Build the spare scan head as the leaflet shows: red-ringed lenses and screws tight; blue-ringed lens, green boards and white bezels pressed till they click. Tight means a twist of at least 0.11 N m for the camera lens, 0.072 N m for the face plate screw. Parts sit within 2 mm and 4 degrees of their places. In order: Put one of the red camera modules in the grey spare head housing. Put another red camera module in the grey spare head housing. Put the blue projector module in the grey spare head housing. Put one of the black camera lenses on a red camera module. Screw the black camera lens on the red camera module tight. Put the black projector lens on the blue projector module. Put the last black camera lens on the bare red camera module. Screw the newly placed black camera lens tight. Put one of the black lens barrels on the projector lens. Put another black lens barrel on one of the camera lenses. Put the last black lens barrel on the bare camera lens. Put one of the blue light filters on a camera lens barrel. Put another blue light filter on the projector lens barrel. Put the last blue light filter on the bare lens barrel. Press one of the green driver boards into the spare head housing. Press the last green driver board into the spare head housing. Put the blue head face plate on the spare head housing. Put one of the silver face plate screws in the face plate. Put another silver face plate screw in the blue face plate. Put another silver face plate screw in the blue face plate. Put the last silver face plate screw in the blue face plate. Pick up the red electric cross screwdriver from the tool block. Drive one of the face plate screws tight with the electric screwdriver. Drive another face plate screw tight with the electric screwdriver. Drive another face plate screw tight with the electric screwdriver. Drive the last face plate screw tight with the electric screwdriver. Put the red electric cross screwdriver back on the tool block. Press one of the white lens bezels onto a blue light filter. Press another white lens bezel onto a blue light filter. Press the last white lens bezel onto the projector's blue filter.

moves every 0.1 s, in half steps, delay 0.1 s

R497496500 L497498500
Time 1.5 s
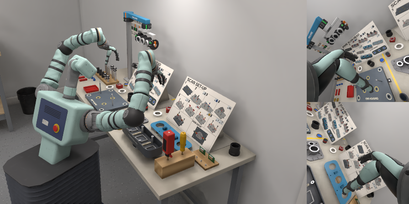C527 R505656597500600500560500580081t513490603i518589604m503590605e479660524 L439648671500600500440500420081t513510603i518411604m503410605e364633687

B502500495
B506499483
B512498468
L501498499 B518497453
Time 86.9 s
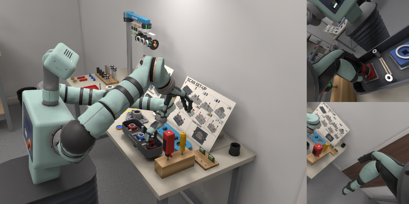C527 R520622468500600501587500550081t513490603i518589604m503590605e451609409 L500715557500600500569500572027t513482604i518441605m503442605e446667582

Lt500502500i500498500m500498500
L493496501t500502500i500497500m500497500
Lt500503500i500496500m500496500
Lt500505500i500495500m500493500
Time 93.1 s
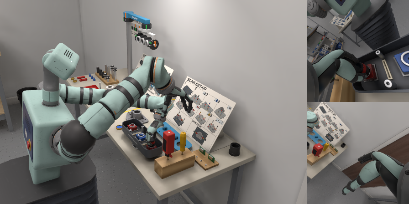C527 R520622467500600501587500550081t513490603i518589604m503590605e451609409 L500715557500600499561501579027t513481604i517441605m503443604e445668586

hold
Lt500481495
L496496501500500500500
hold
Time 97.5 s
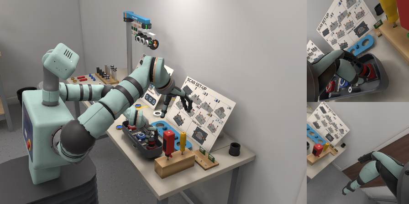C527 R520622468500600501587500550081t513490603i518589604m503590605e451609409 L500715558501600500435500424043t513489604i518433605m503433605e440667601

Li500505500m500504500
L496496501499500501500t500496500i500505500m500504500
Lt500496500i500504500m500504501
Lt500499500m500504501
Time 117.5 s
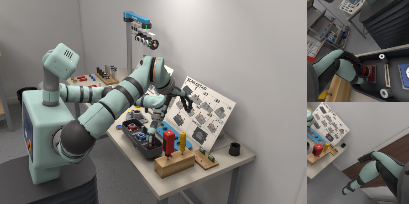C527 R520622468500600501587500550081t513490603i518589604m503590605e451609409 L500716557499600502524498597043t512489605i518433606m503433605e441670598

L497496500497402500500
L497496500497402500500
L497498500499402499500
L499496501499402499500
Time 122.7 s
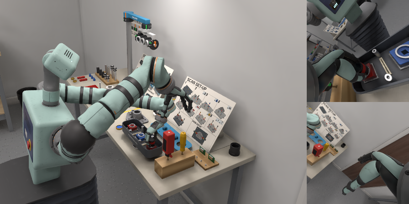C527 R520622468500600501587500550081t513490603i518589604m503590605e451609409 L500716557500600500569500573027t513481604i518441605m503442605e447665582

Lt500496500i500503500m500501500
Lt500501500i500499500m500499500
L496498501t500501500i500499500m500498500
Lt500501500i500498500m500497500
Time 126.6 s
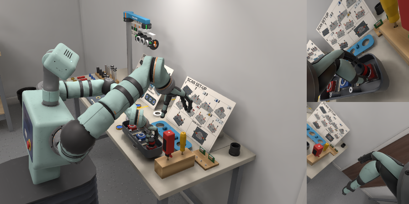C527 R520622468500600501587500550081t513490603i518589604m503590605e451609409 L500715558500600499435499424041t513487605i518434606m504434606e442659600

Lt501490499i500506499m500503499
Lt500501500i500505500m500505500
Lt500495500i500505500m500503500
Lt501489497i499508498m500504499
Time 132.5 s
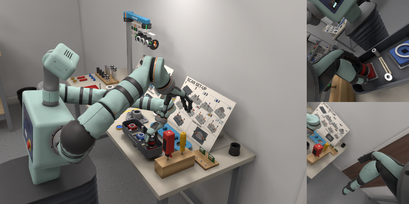C527 R520622467500600501587500550081t513490603i518589604m503590605e451609409 L500717557500600500569500572044t513489605i518433606m503433605e447666581

L494496500500488500500
L494496500500462500500
L493496501500438500500
L494496503499426501500
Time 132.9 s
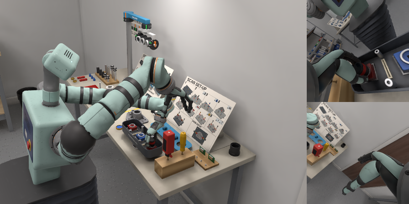C527 R520622467500600501587500550081t513490603i518589604m503590605e451609409 L500716557500600501554500584043t513489605i518433606m503433605e445668587

L496496504497426500500
L496494501499432499500
L497494500499450499500
L497496500497476500500
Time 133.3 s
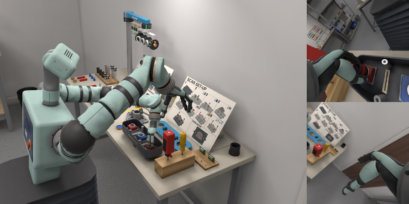C527 R520622468500600501587500550081t513490603i518589604m503590605e451609409 L499716557499600501504499600043t513489605i518433606m503433605e437672605

hold
L499498501
hold
Lt500494500i500505500m500505500
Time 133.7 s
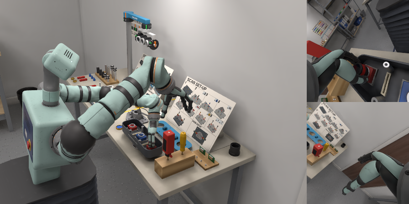C527 R520622467500600501587500550081t513490603i518589604m503590605e451609409 L499716557499600500498500600043t513489605i518433605m503433605e435673608

Lt500489500i500511500m500510500
Lt500495500i500503500m500501500
Lt500500499i500502500m500501500
Lt500502500i500504500m500504500
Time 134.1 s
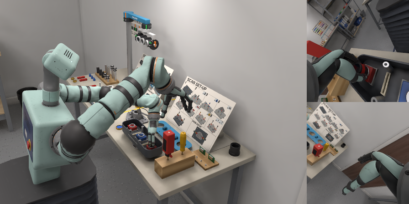C527 R520622468500600501587500550081t513490603i518589604m503590605e451609409 L499716557499600499498501600032t513483605i518439606m503438605e435673608

Lt500492499i500507499m500504500
Lt501484497i500511498m500505499
Lt501477494i500513496m500505498
Lt501479494
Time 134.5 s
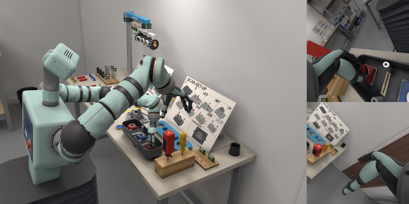C527 R520622468500600501587500550081t513490603i518589604m503590605e451609409 L499716557499600499498501600027t513482605i518442606m503441605e435673608

Lt501479494i499514496m501507498
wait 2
L497494500
L500492500501500499500
L501492501501510499500
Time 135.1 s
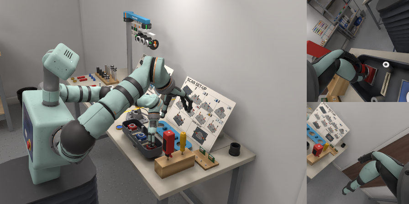C527 R520622468500600501587500550081t513490603i518589604m503590605e451609409 L499716557499600500498500600026t513481604i518442605m504441605e435673608

L499494501499530499500
L497496500499546499500
L497498500500550500500
L497500500501550499500
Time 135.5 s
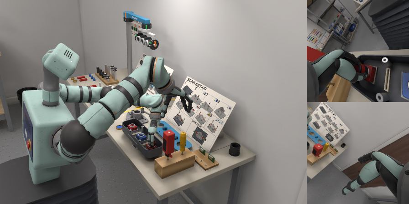C527 R520622468500600501587500550081t513490603i518589604m503590605e451609409 L500715557500600499518501598026t516481604i518443605m504442605e438672602

L496502501501550499500
L496502501500550500500t494480495
L497504500501550501500
L499504499503542500500t492482494m500507497
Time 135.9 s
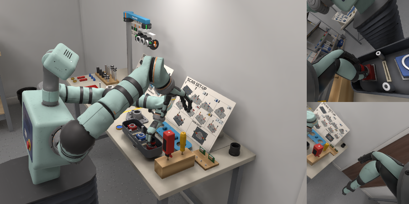C527 R520622468500600501587500550081t513490603i518589604m503590605e451609409 L500716557500600499553501585023t519479604i518444605m503442605e444669590

L497502497501522499500t490484495i500512496
Lt489487496i500510497
L497504500t490487496m501508497
Lt490485495i499510497m501509497
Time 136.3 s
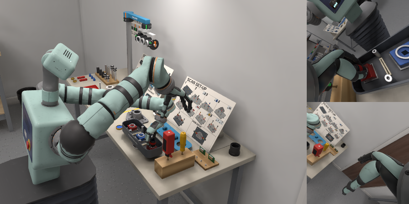C527 R520622468500600501587500550081t513490603i518589604m503590605e451609409 L500716557500600500568500573021t518477604i518446605m503441605e447666582

hold
L497498500
Lt491485495
Lm501510496
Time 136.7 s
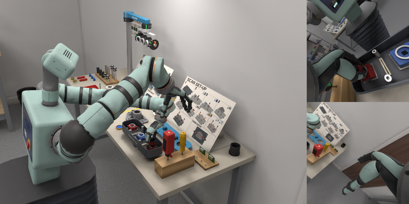C527 R520622468500600501587500550081t513490603i518589604m503590605e451609409 L500715557500600500568500573020t516476604i518447605m503441605e447666582

Lm501513496
L497502500
Lt499491498i500502500m500511497
L497506500t500497499i500501500m500504499
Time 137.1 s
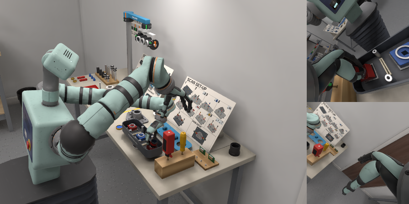C527 R520622468500600501587500550081t513490603i518589604m503590605e451609409 L500715557500600500569500573015t511474603i518452603m504440606e447666582

L497508500t500501500i500499500m500499500
L497508500t500502500i500498500m500499500
Lt499503500i500497500m500498499
Lt499503500i500497500m500498499
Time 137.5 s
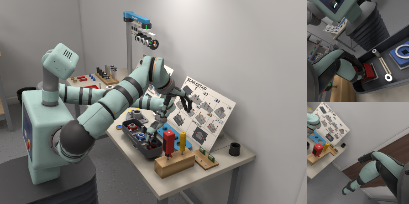C527 R520622467500600501587500550081t513490603i518589604m503590605e451609409 L500716557500600500569500573018t512475603i518451603m504438606e447666581

Lt500507500i500490501m500495499
Lt501510501i500483502m500493500
Lt501509502i500481502
Lt501507501i500490501m500499500
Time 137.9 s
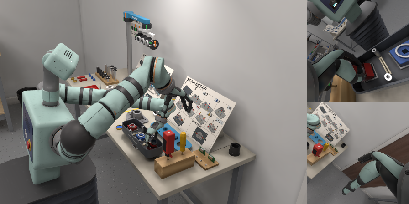C527 R520622468500600501587500550081t513490603i518589604m503590605e451609409 L500716557500600500569500573031t511481603i518442604m504433605e447667581

Lt501504501i500498500m500502500
hold
L494498500500498500500
L494498500500490500500
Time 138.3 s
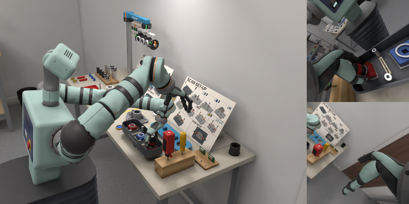C527 R520622467500600501587500550081t513490603i518589604m503590605e451609409 L500716557500600500569500573043t513488604i518432605m504432605e447667582

L496496501501484501500
L497496503500488500500
hold
hold
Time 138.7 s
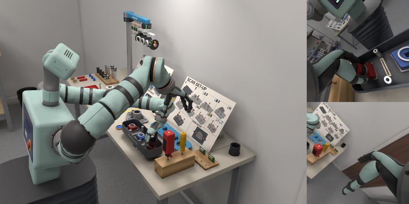C527 R520622468500600501587500550081t513490603i518589604m503590605e451609409 L500716557500600500562500578043t513489605i518433605m504432605e446668585

L494486500t500502500i500498500m500498500
L496474498501500501500
L497468497510500505500
L500468492518500508500
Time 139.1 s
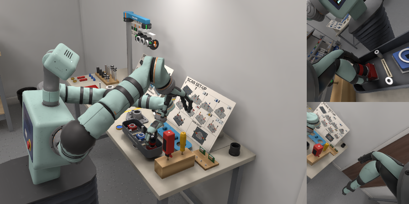C527 R520622468500600501587500550081t513490603i518589604m503590605e451609409 L500714557499600501562500579046t513490605i518432605m504431605e446666585

L499476484525500512500
L493486487522500509500
Le500490459
hold
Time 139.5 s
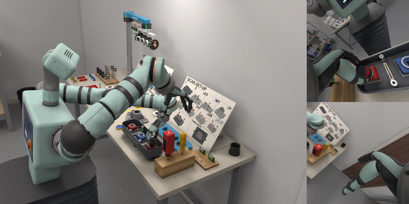C527 R520622467500600501587500550081t513490603i518589604m503590605e451609409 L500709555492598516562493578047t513490605i518431605m504431605e449659569

hold
hold
hold
hold
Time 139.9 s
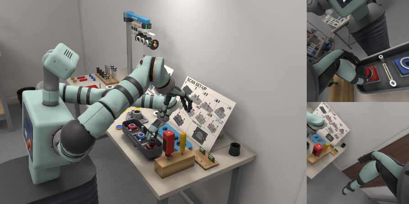C527 R520622468500600501587500550081t513490603i518589604m503590605e451609409 L500709555492598516562492578047t513490605i518431605m504431605e449659567

Lt500494500i500506500m500505500
Lt500488500i500511500m500511500e500504508
Lt500488500i500512500m500512500
Lt500497500i500502500m500501500
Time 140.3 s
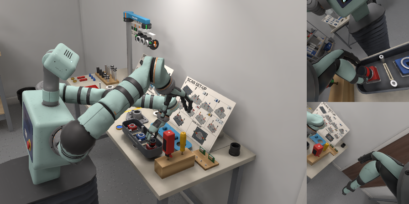C527 R520622467500600501587500550081t513490603i518589604m503590605e451609409 L500709555492598517562492578038t513486605i518436605m504435605e449659568

Lt501495499i500502500m500499500
Lm500499499
Lt501493498i500505499m500504499
Lt500494499
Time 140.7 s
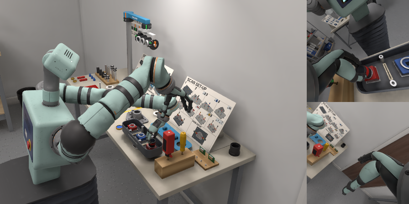C527 R520622468500600501587500550081t513490603i518589604m503590605e451609409 L500709555492598517562492578028t513480604i518441605m504438605e449659568

hold
hold
Lt500495499i500502500
Lt501494499i500503500m500502500
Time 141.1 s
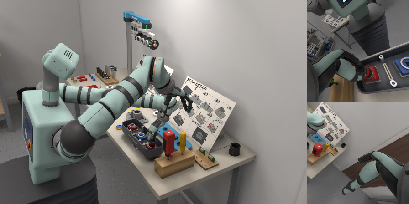C527 R520622468500600501587500550081t513490603i518589604m503590605e451609409 L500709555492598517562492578022t513477604i518444604m504442604e449659568

Lt501493499
Lt501492498i499504499m500502500
Lt501491498
Lt501490497i500504499m500503499
Lt501489497i500505499
L493496501
L493490501t501491497i500504499
L493486504493500495500t501492498i500503499m500502499
